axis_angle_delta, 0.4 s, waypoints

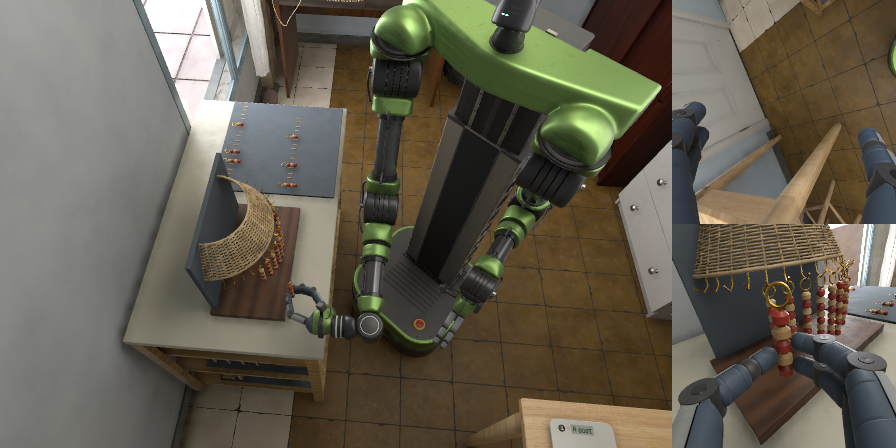R 575 -114 139, 2 -99 -10, -100 -1 -4, 11, tips 0 -14 144, 12 14 146, -12 14 147. L 300 253 22, 52 7 -85, -84 -11 -53, 126, tips 0 75 145, 12 -74 147, -12 -74 146. Base. Camera 828 301 1340, -36 -35 -86, -70 71 0

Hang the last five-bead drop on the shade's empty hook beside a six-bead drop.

right position: 4.3 -4.8 0.6; rotation: 0.01 0.32 -0.95 5.2; gripper: 0.8; thumb: 0.0 0.1 0.0; index: 0.0 -0.1 0.0; middle: 0.0 -0.1 0.0
left position: 0.0 0.0 0.0; rotation: 0.87 -0.48 0.06 0.1
base: 0.0 0.0 0.0
